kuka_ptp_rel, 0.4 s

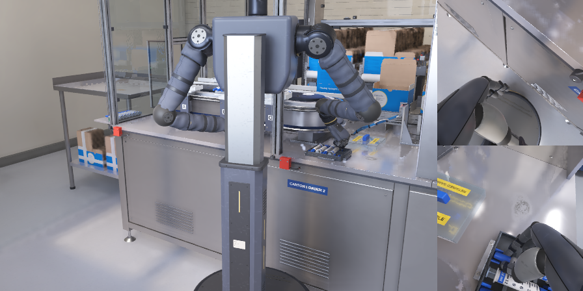R joints 17 36 -46 99 11 -96 157, 463 -281 834, 40 15 -90, -27 -92 -28, 2, tips 15 35 124, 16 58 125, 7 45 63, -10 43 56, -22 42 51. L joints -23 26 -36 112 4 -60 106, 239 81 765, -8 -69 -72, -51 -59 62, 96, tips 15 12 123, 21 -106 124, 4 -106 125, -13 -107 122, -28 -104 102. Torso joints 834. Base. Camera -1548 -453 1416, 90 34 -28, 35 -93 -2

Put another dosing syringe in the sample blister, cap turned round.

R: GRIP(8.4)
R: SET_thumb({thumb_x -1.3, thumb_y -9.8, thumb_z 2.2})
R: SET_index({index_x -2.0, index_y 9.3, index_z 2.1})
L: PTP_REL {A1 0.02, A2 0.02, A3 0.01, A4 -0.01, A5 0.05, A6 0.01, A7 -0.02}
